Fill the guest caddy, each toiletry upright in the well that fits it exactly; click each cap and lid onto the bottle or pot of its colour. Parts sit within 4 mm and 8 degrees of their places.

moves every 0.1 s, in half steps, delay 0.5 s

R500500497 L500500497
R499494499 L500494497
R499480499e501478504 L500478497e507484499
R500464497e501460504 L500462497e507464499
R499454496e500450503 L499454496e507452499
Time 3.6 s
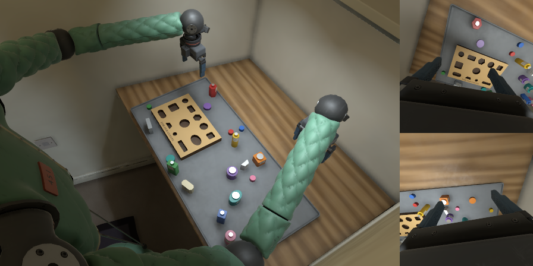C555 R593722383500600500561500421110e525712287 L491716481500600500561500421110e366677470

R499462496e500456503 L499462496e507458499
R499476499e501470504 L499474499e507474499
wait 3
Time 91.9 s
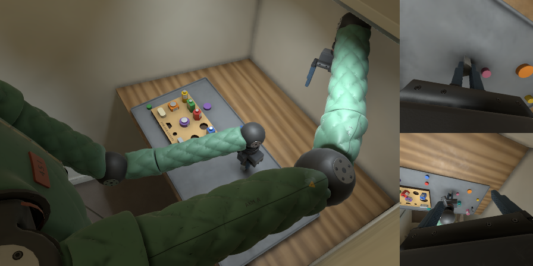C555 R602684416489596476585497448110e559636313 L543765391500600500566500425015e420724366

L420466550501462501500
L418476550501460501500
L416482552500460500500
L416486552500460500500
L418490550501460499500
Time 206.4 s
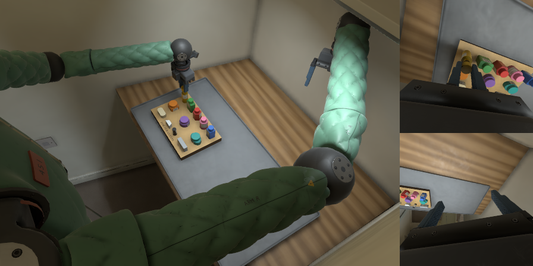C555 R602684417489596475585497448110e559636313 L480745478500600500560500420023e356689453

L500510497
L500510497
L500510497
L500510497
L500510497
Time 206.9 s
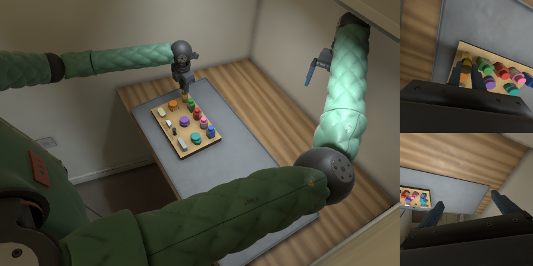C555 R602684417489596475585497448110e559636313 L480747478500600501560500420023e356690453

L499512496
L499512496
hold
L500508497
L500504497
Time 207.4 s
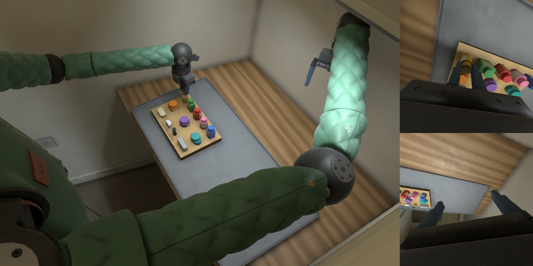C555 R602684417489596475585497448110e559636313 L480750478500600501560500420023e356691452

L499498496
L499494496
L499490496
L499490499
L499492499
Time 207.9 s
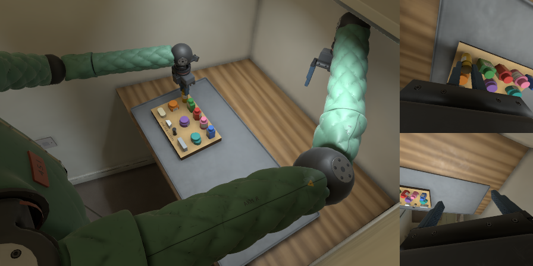C555 R602684416489596475585497448110e559636313 L480750478500600501560500420023e356691452

hold
hold
hold
L500504497
L500510497
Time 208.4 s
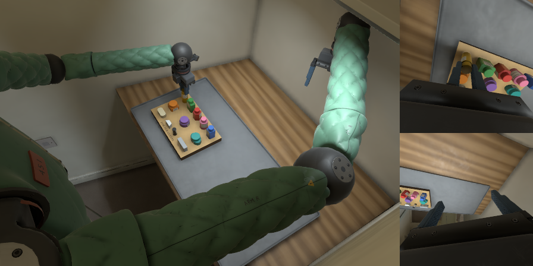C555 R602684417489596475585497448110e559636313 L480749478500600501560500420023e356691452

hold
L500504497500500500515
hold
hold
hold
L500496497
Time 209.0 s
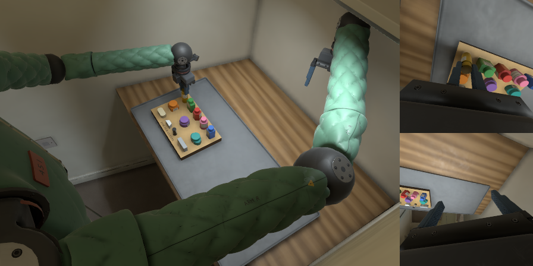C555 R602684417489596475585497448110e559636313 L480750478500600501560500420023e356691452

L500484497
L497468497500500500540
L497442497500500500540
L496424493500500500540
L485418481500500500532
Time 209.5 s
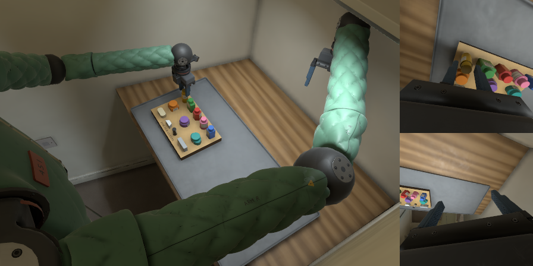C555 R602684417489596475585497448110e559636313 L480750478500600500560500420038e356691452

L469434463
L452456443
L443474433
L445488436
L454492447
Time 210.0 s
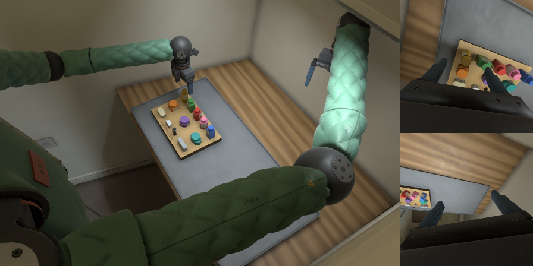C555 R602684417489596475585497448110e559636313 L480742478501600500560500420088e355688454

L468496462
L478498474
L489498486
hold
hold
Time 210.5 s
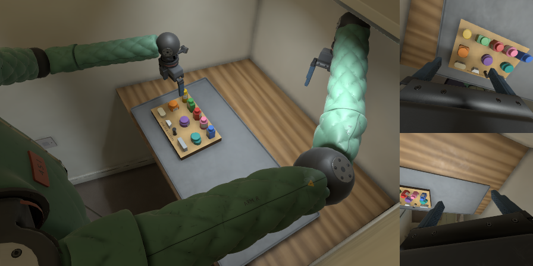C555 R602684416489596475585497448110e559636313 L468729465501600501560500420110e343685455

hold
hold
hold
hold
hold
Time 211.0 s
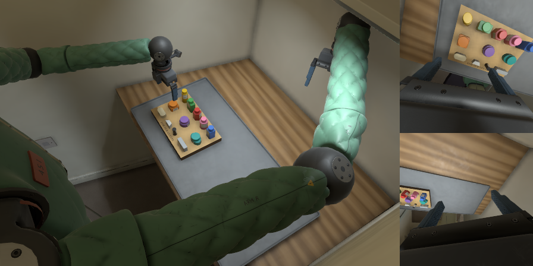C555 R602684417489596475585497448110e559636313 L463728459501600500560500420110e338685454

hold
hold
hold
hold
hold
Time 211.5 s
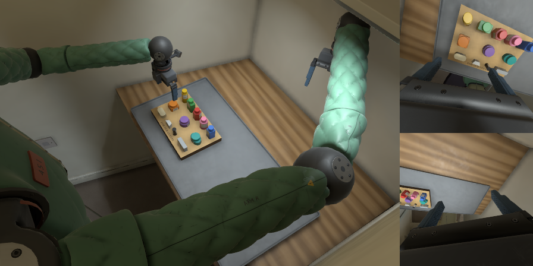C555 R602684417489596475585497448110e559636313 L463728459500600500560500420110e338685454

hold
hold
hold
hold
hold
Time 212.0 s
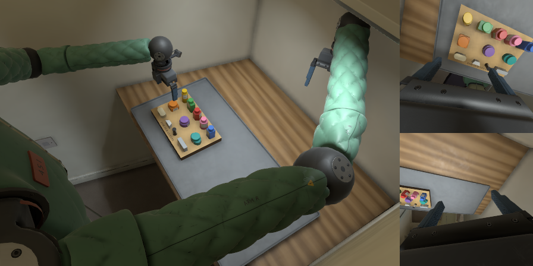C555 R602684417489596475585497448110e559636313 L463728459500600500560500420110e338685454

done
